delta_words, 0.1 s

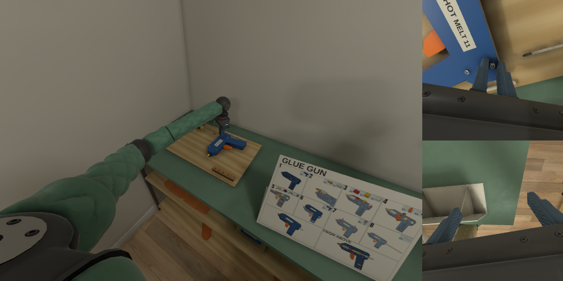R 721 313 272, 0 100 0, 94 0 -34, 110. L 63 624 798, 0 100 0, -39 0 92, 15. Base. Head 20 40. Camera 1481, 0 65 76, 100 1 0

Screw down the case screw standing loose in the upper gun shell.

R right 0 L right 0 cw 6 B500500500
